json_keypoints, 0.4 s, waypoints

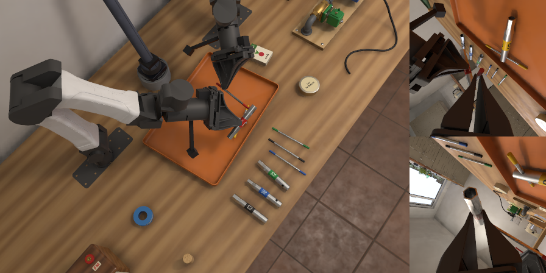R 337 -9 105, 59 74 -34, -72 29 -62, 16. L 246 56 120, 65 -55 -52, 8 73 -67, 5. Camera 583 -318 947, -31 25 -92, 77 64 -9
{"right": {"points": [266.8, -96.7, 145.3, 350.3, -13.7, 116.0, 324.5, -3.3, 93.9]}, "left": {"points": [167.9, 122.1, 182.6, 246.8, 65.2, 111.2, 244.8, 46.6, 128.2]}}

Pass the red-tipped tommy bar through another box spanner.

{"right": {"points": [264.2, -93.1, 145.3, 342.9, -7.5, 112.9, 324.2, -0.3, 97.0]}, "left": {"points": [169.9, 123.4, 182.6, 249.7, 67.3, 111.5, 248.0, 49.6, 127.8]}}
